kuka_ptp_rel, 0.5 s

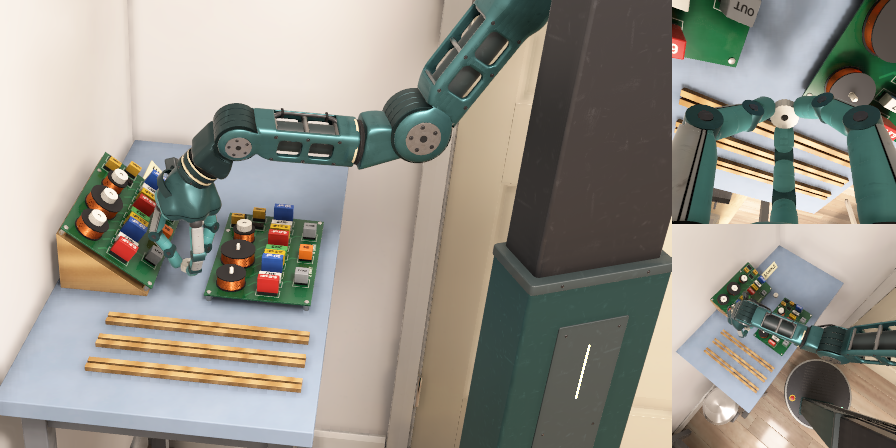R joints -80 24 72 -13 -58 -159, 188 494 74, 0 0 -100, -46 -89 0, 19, tips 0 -17 152, 16 9 151, -15 9 152. Torso joints 822. Base. Camera -1089 795 949, 79 -33 -52, -35 -93 7

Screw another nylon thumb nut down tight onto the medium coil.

PTP_REL {A1 1.62, A2 -10.65, A3 14.48, A4 -1.38, A5 -4.31, A6 1.62}
GRIP(4.2)
